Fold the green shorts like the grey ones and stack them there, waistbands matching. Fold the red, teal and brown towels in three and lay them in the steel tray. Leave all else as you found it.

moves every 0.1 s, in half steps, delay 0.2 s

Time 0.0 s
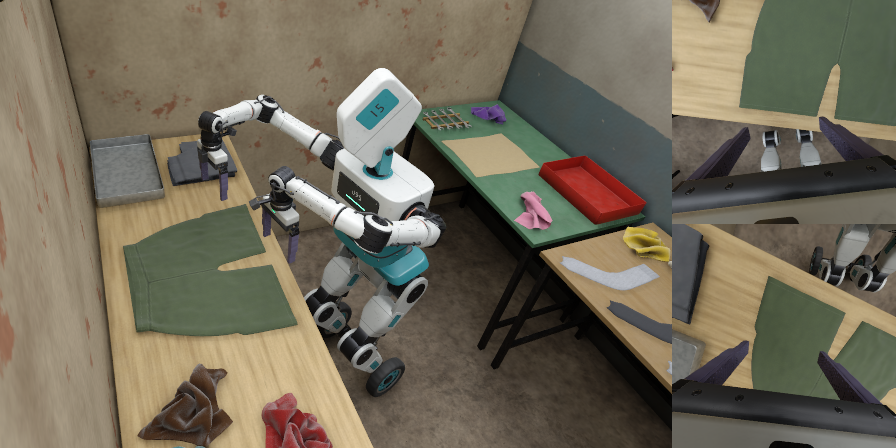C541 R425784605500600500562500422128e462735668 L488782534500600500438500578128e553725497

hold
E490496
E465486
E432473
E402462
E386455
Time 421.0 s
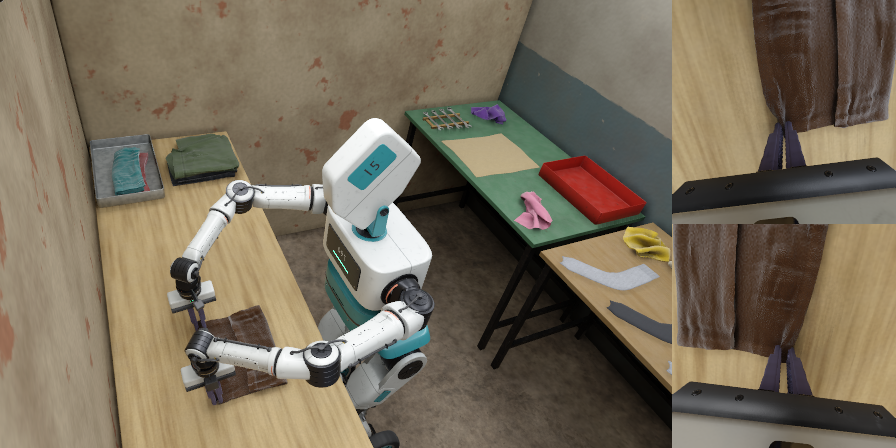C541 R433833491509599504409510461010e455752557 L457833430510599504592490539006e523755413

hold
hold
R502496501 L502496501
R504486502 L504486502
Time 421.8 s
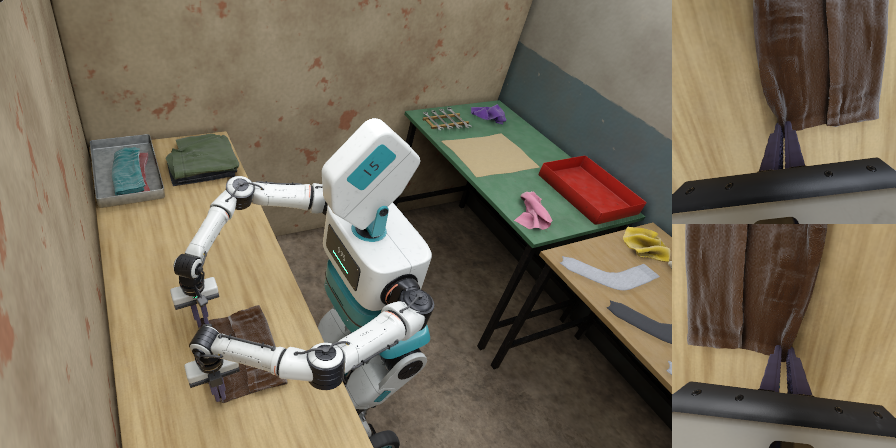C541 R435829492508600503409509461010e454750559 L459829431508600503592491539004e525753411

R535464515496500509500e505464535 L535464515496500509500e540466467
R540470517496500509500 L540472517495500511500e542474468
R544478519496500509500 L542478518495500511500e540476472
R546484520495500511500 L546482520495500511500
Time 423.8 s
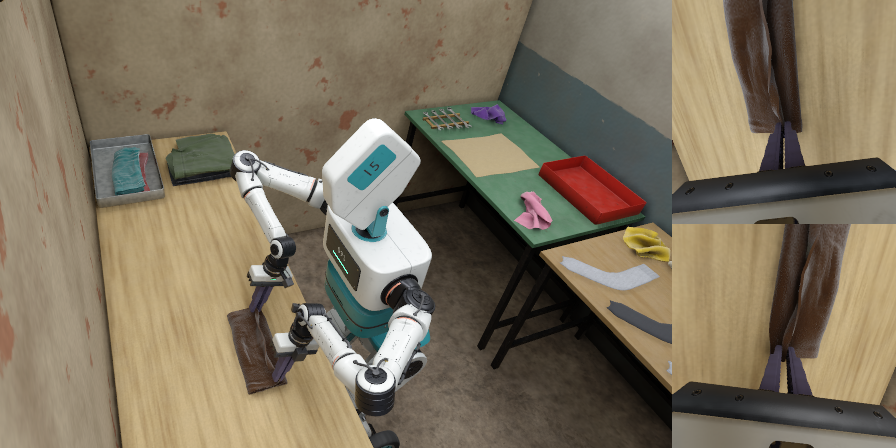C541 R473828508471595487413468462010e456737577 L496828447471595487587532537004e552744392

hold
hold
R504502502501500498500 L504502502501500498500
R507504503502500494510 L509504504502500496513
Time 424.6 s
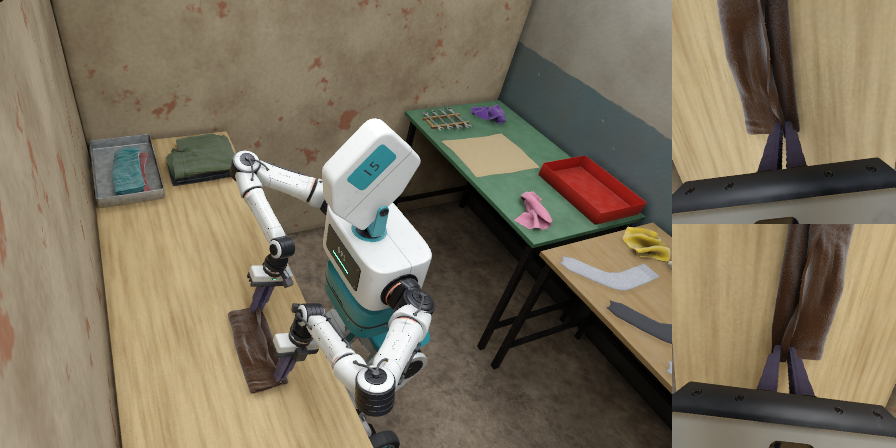C541 R474828509474596489412472462020e456738577 L498828448475596489588528538016e552745392

R515500506506500487500 L513500506506500487500
R517500507506500487519 L517500507506502487500
R518500508505500489500 L518500508506500487500
R520500509505500489500 L520500509506500487504
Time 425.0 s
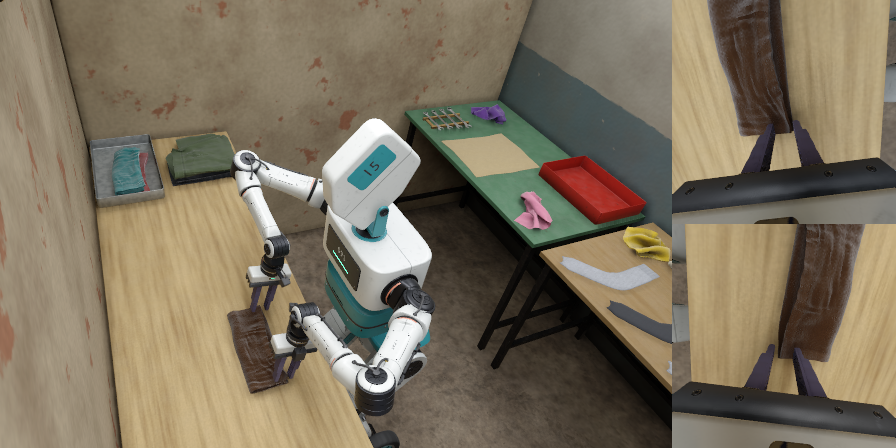C541 R477828510484598493410483461036e456738578 L501828449484598493590518539034e552744392

R520498509505500489500 L520500509505500489500
R520498509504500491504 L520498509503500493500
R518496508503500493500 L518494508502500494500
R515492506502500494505 L515490506502500494507
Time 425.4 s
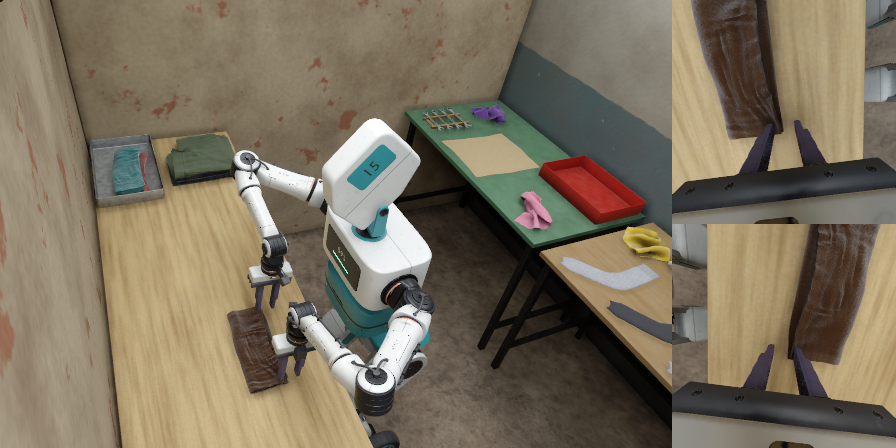C541 R481828512492600497408491461040e456739579 L505828451492600497592508539038e552745392

R507486503e504486500 L507486503
R502482501500500500505 L500482500500500500505
R489478495499500502500 L491478496499500502500
R478478491498500504505 L480478491498500504505
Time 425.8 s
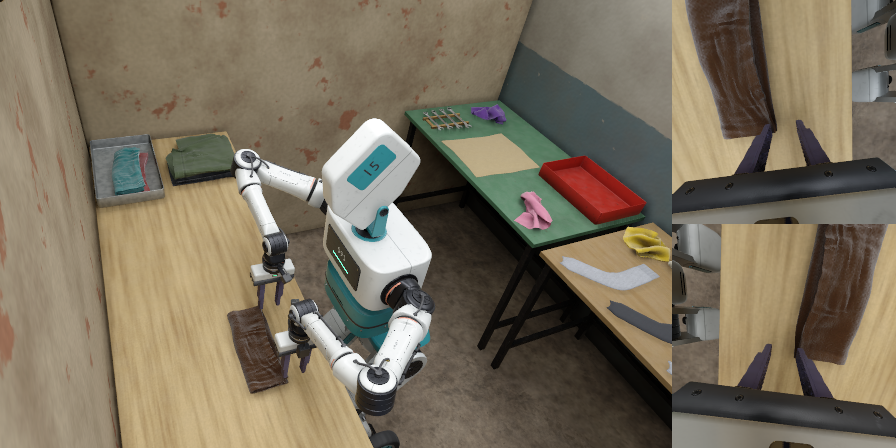C541 R484826513495600498408495460050e457737579 L508826452495600498592505539050e552744392

R471484487498500506500 L471484487498500506500
R471490487497500507500 L469490487497500507500e499490502
R482496492 L482496492e498490504
R494498498 L494500498
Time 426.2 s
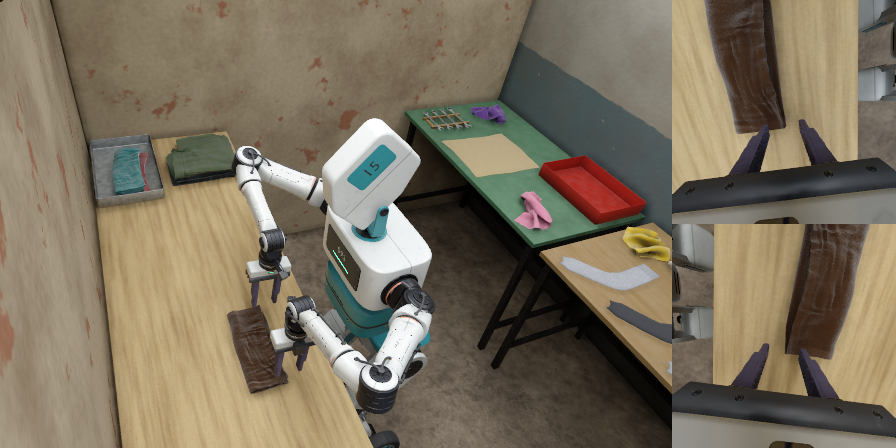C541 R479822511492600496408491461055e457735580 L503822450492600497592509539055e553742392

hold
hold
R496506498 L497504501
R495510496499500502500 L495510502499500502500
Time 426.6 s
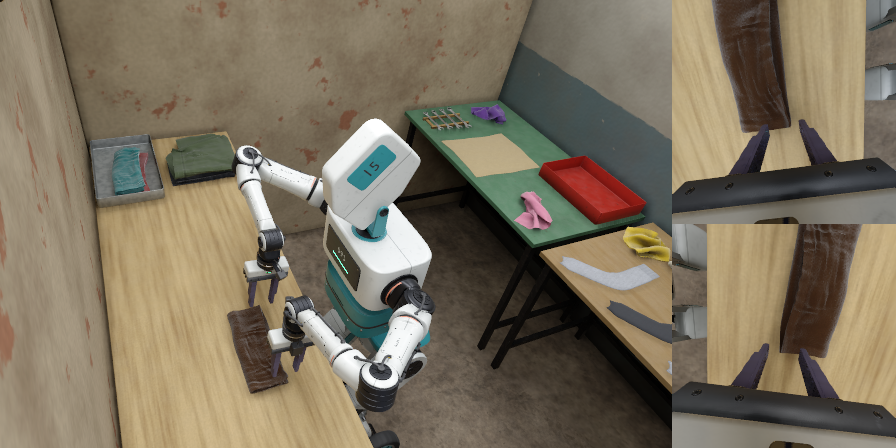C541 R477821510491599496409490461055e457735581 L501821449490599496592510539055e552741393

R492516492498500504500 L492516503498500504500
R491522492498500504500 L491522505498500504500
R491528492498500504500 L494528504498500504500
R492532494498500504500 L493530501498500504500
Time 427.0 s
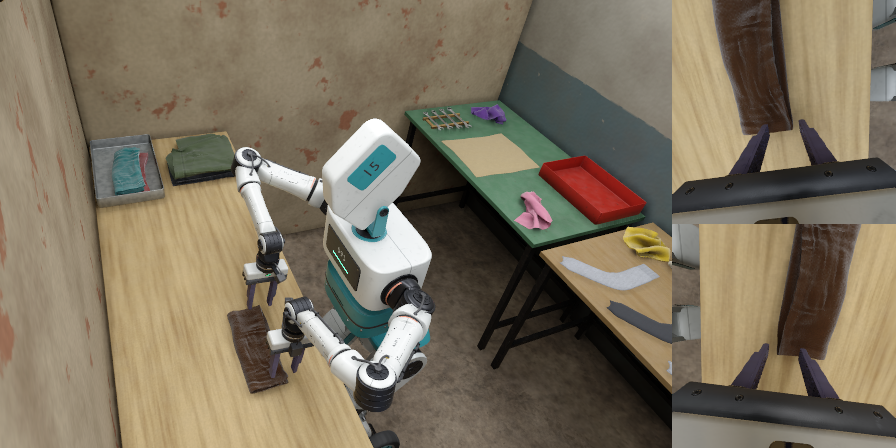C541 R476824509489599495409488461055e457736580 L500824450489599495591512539055e551742393

R495530496498500504500 L496530500498500504500
R499526497498500504500 L497528501
R500520500 L498520499499500502500
R498514499 L498514499
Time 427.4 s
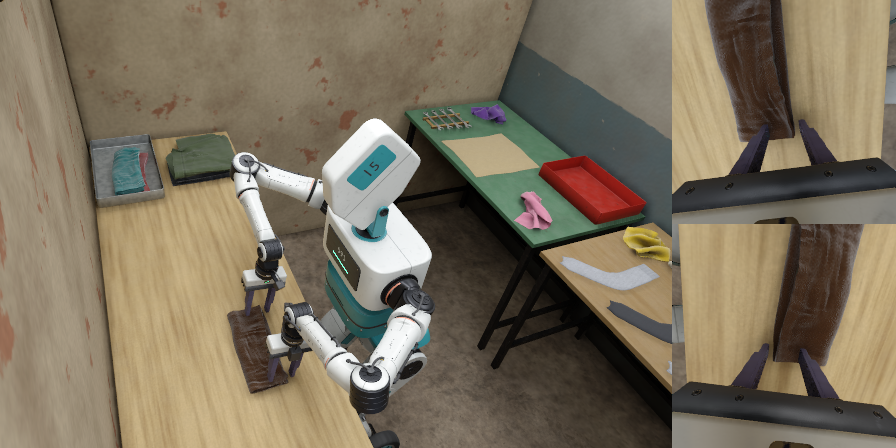C541 R475831508486599494409485461055e456739577 L499831450486599494591515539055e549745393

L500508500
hold
hold
R500506500500502500494 L500506500500500500494
hold
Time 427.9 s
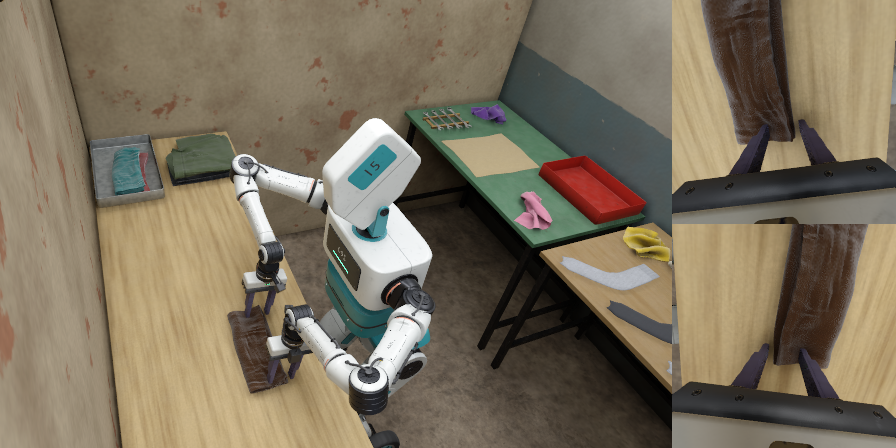C541 R475832508486599494409484461055e455741576 L499832450486599494591516539055e548746393

R500506500500500500500
R498506499
hold
hold
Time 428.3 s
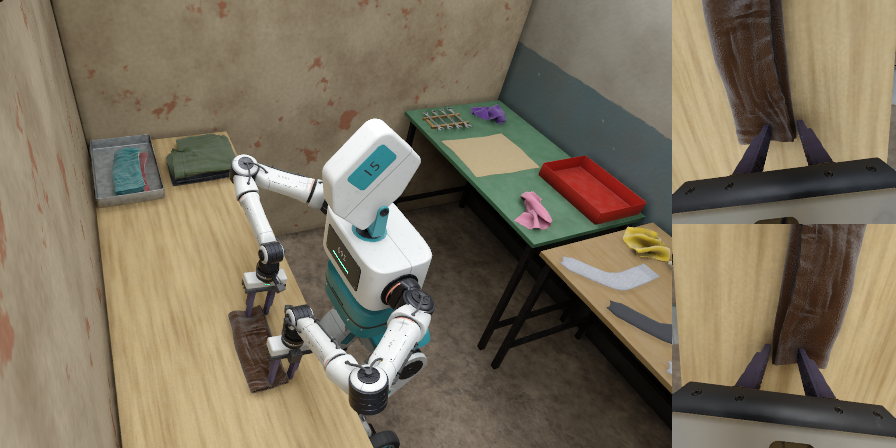C541 R475832507485599494409484461049e455741576 L499832450485599494591516539049e548746393

R497506501500500500492 L500506500501500498493
R494506499 L496506498
R494504499501500498492e501496498 L495504496501500498492
R491506496 L492504494
R493506497501500498493 L493506497501500498493
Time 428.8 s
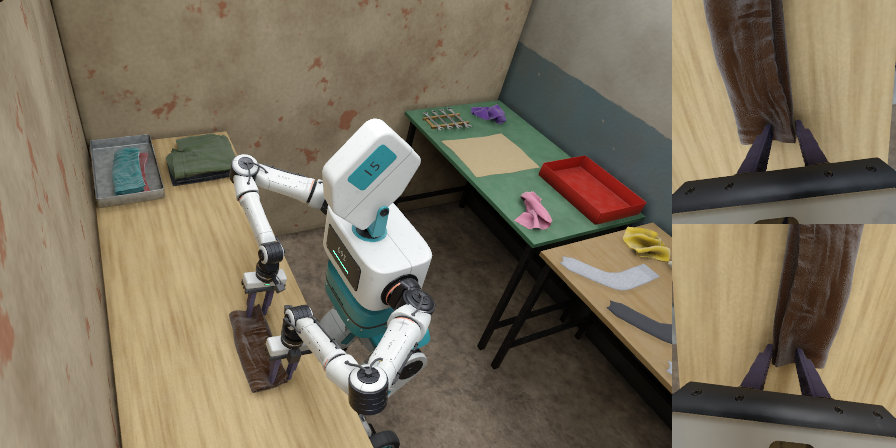C541 R474832507485599493409483461034e455741576 L498832450485599494591516538034e548746394

R492506499 L493506497
R494506499501500498492 L494506498501500498492
R490506498 L491506496
R492508499503500499493 L493506497501500498492
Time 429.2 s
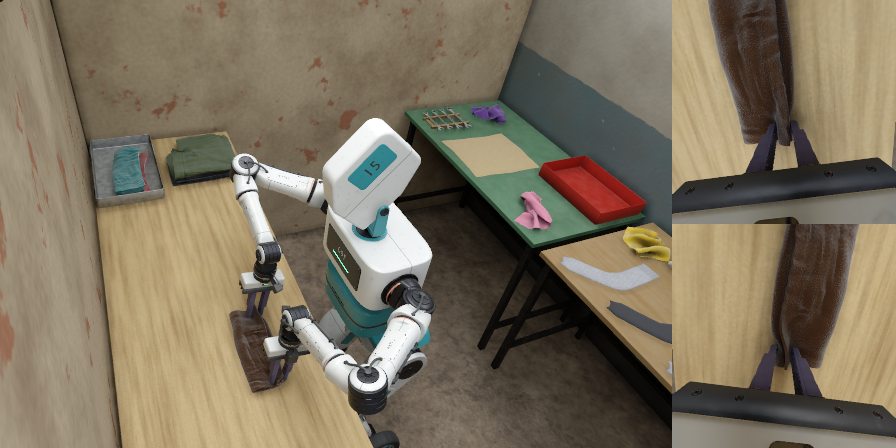C541 R472832506485599493409483461020e455740576 L496832449485599494591516538020e548746394

R492508499 L492508494
R492508499501502498493 L493508495500500500492
R490508498501502498493 L492508494500500500492
R490508498501500498495 L489508495501500498493
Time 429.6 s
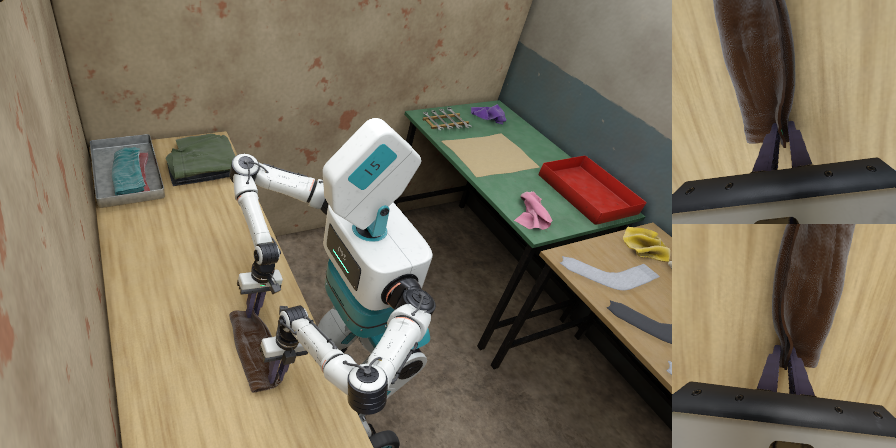C541 R471832506485599494410483461011e455740576 L495832449485599494591516538014e548746394

R489508495501500498495 L489508495501498498493
R490508498501500498495 L492508494500498500493
L495508496500500500500
hold
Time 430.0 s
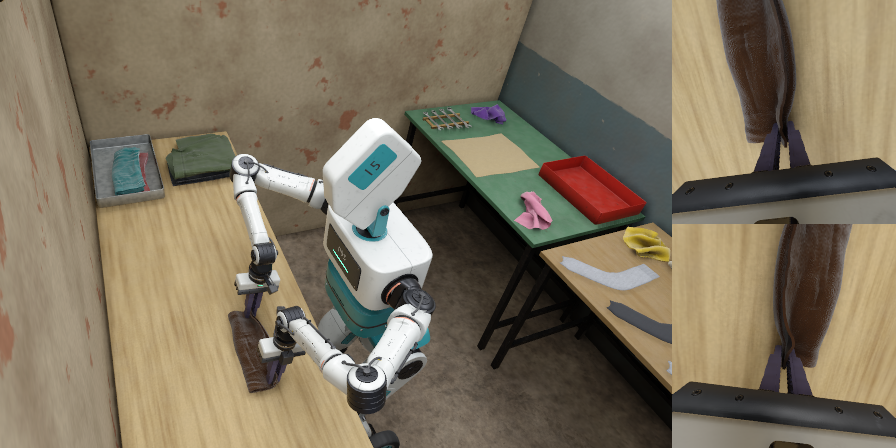C541 R469832505485599493409484461010e455741576 L493832448486599494591516539013e547747394

hold
hold
R494498498 L495498496
R493486497 L492486494
R487468494 L486468492
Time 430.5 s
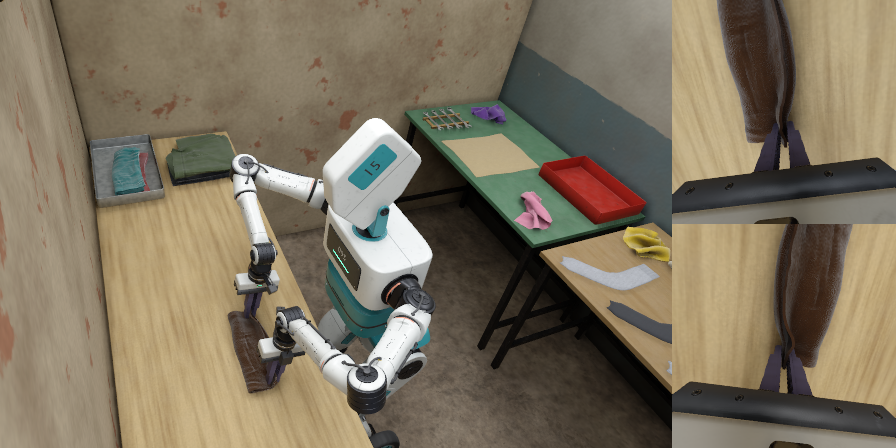C541 R469832505486599493409484461010e455741576 L493832448485599494591516539012e547747394

R485448489 L487450490e507470503
R486436483500498500500 L490436487500498500500
R485432478499496502500 L496430485499496502500
R486432472499494502500e509466489 L500432480497494501500
